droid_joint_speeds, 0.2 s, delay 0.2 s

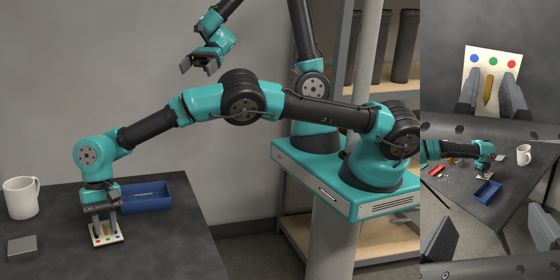R joints 20 -2 132 88 41 48, 432 -271 311, 75 57 -32, 58 -81 -7, 94. L joints -14 74 52 -39 71 -56, 819 111 31, 0 31 -95, 100 1 0, 28. Camera 920 1051 656, -35 -85 -39, -93 38 0

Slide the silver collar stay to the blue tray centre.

[0.00, 0.00, 0.00, 0.00, 0.00, 0.00, 0.00, -0.04, -0.19, 0.17, -0.06, -0.08, -0.24, 0.26]
